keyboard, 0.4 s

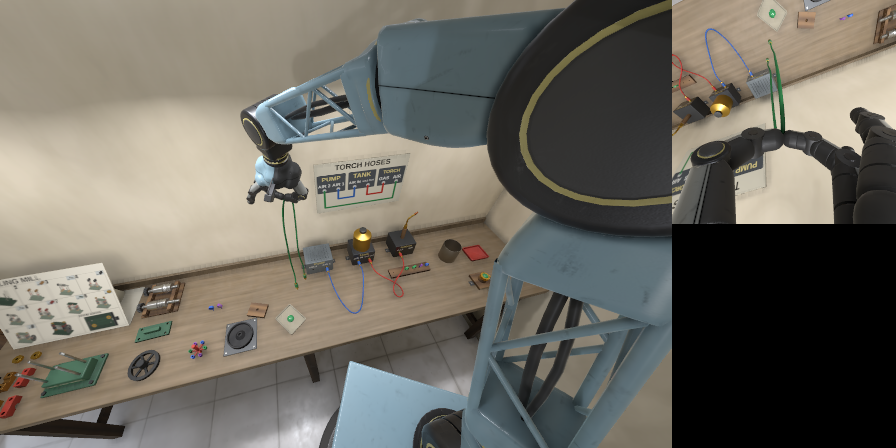R -161 434 549, -10 94 32, -98 -16 14, 0, tips 0 -12 159, 30 95 176, 0 8 161, -30 94 176. Base. Head 15 45. Camera 1814, 0 71 71, 100 0 0

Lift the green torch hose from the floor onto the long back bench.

-
